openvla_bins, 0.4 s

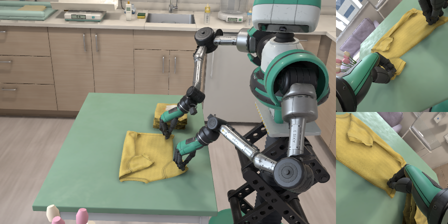R 0 103 1615, -7 89 46, -100 -4 -7, 0, tips 14 48 124, 22 51 126, 3 47 125, -12 47 122, -28 49 109. L 64 202 1429, -6 89 46, 99 9 -6, 0, tips 14 -51 120, 21 -55 125, 4 -54 124, -12 -51 122, -27 -53 109. Base. Camera 850, 3 -89 -46

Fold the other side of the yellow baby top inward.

127 119 124 128 128 128 0 128 128 128 128 128 128 128 128 128 128 128 128 128 128 128 127 120 124 128 128 128 0 128 128 128 128 128 128 128 128 128 128 128 128 128 129 128 128 128 128
